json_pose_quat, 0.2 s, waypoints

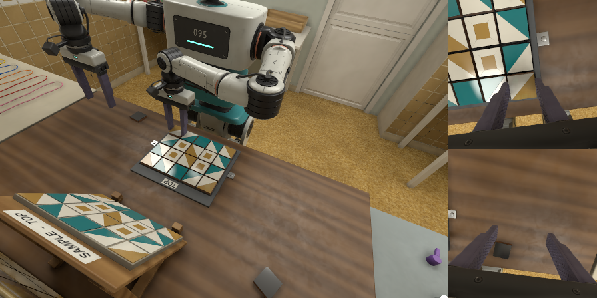R 390 -254 128, 0 0 -100, 0 -100 0, 90. L 301 -9 36, 0 0 -100, 0 -100 0, 47. Base. Camera 792 361 555, -66 -24 -71, -42 90 9
{"right": {"position": [0.390, -0.254, 0.128], "rotation": [0.001, -1.000, 0.000, 0.001], "gripper": 0.090}, "left": {"position": [0.301, -0.009, 0.036], "rotation": [0.001, 1.000, 0.000, 0.000], "gripper": 0.047}, "base": [0.000, 0.000, 0.000]}

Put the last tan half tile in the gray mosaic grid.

{"left": {"position": [0.301, -0.009, 0.032], "rotation": [0.001, 1.000, 0.001, 0.000], "gripper": 0.062}}
